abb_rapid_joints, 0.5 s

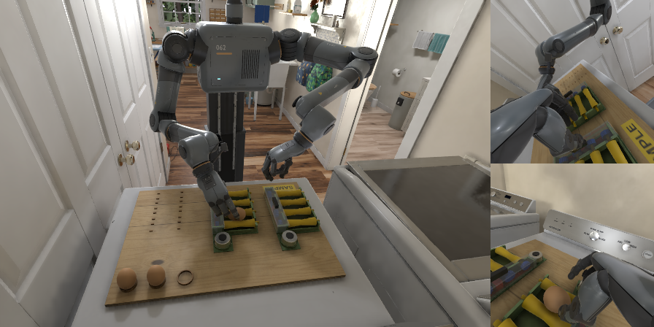R joints 1 19 -22 110 17 -56 34, 555 -123 1006, 8 40 -91, 100 1 9, 31, tips 17 14 123, 26 79 125, 6 44 75, -13 40 67. L joints 68 60 -81 112 104 -42 -41, 490 46 1069, 1 -2 -100, 7 100 -2, 24, tips 17 -26 124, 25 -67 125, 6 -67 124, -13 -41 66. Torso joints 852. Base. Camera 1093 -257 1546, -80 25 -55, 27 96 5
T_ROB_R: MoveAbsJ [1.0,18.8,-21.6,109.8,17.5,-55.6,33.8], vmax, fine, tool0;
T_ROB_R: g_MoveTo 31.3;
T_ROB_R: Set_thumb [16.6,13.7,123.4];
T_ROB_R: Set_index [26.5,79.4,125.1];
T_ROB_R: Set_middle [5.6,43.6,74.8];
T_ROB_R: Set_ring [-13.1,40.3,66.7];
T_ROB_L: MoveAbsJ [68.1,60.5,-80.7,111.8,104.4,-41.9,-41.3], vmax, fine, tool0;
T_ROB_L: g_MoveTo 24.4;
T_ROB_L: Set_thumb [17.1,-25.9,123.7];
T_ROB_L: Set_index [25.3,-67.1,124.9];
T_ROB_L: Set_middle [5.6,-66.6,124.4];
T_ROB_L: Set_ring [-13.1,-40.5,66.3];
Set_torso [852.2];
Set_base [0.0,0.0,0.0];

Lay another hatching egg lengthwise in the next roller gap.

T_ROB_R: MoveAbsJ [8.0,24.3,-24.2,105.9,6.4,-60.8,29.6], vmax, fine, tool0;
T_ROB_R: g_MoveTo 32.7;
T_ROB_R: Set_thumb [16.6,12.7,123.4];
T_ROB_R: Set_index [26.1,80.3,125.1];
T_ROB_R: Set_middle [5.6,44.2,74.1];
T_ROB_R: Set_ring [-13.1,40.3,66.8];
T_ROB_L: g_MoveTo 24.2;
T_ROB_L: Set_thumb [16.9,-26.0,123.8];
T_ROB_L: Set_index [25.4,-67.0,124.9];
T_ROB_L: Set_middle [5.6,-66.4,123.7];
T_ROB_L: Set_ring [-13.3,-40.6,65.8];
